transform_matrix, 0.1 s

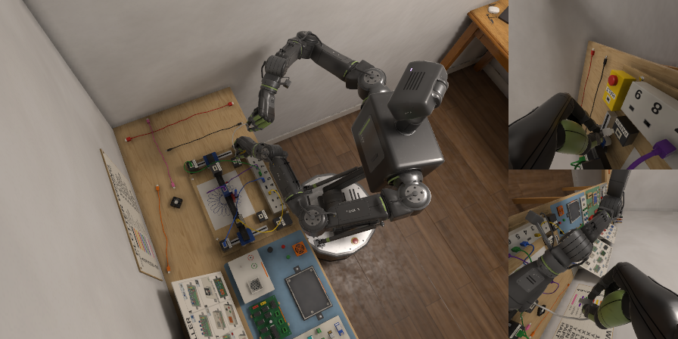R 504 -142 324, 74 20 -64, -25 97 0, 1, tips 17 35 125, 16 58 125, 7 44 65, -10 42 58, -22 41 52. L 554 -146 90, 61 8 -79, -10 99 2, 0, tips 15 -38 125, 17 -53 126, 6 -45 64, -10 -42 57, -21 -41 52. Base. Camera 627 468 1424, -9 -37 -92, -99 17 3
right matrix: -0.620 -0.254 0.743 0.504 -0.162 0.967 0.196 -0.142 -0.768 0.001 -0.640 0.324; gripper: 0.001; thumb: 0.017 0.035 0.125; index: 0.016 0.058 0.125; middle: 0.007 0.044 0.065; ring: -0.010 0.042 0.058; little: -0.022 0.041 0.052
left matrix: -0.785 -0.104 0.610 0.554 -0.072 0.994 0.077 -0.146 -0.615 0.017 -0.789 0.090; gripper: 0.000; thumb: 0.015 -0.038 0.125; index: 0.017 -0.053 0.126; middle: 0.006 -0.045 0.064; ring: -0.010 -0.042 0.057; little: -0.021 -0.041 0.052
base: 0.000 0.000 0.000

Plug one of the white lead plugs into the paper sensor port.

right matrix: -0.620 -0.254 0.742 0.504 -0.162 0.967 0.196 -0.142 -0.768 0.001 -0.641 0.323; gripper: 0.000; thumb: 0.017 0.042 0.123; index: 0.017 0.051 0.123; little: -0.021 0.041 0.052
left matrix: -0.780 -0.131 0.612 0.554 -0.092 0.991 0.094 -0.146 -0.619 0.018 -0.785 0.089; thumb: 0.016 -0.050 0.122; index: 0.018 -0.043 0.123; middle: 0.006 -0.044 0.064
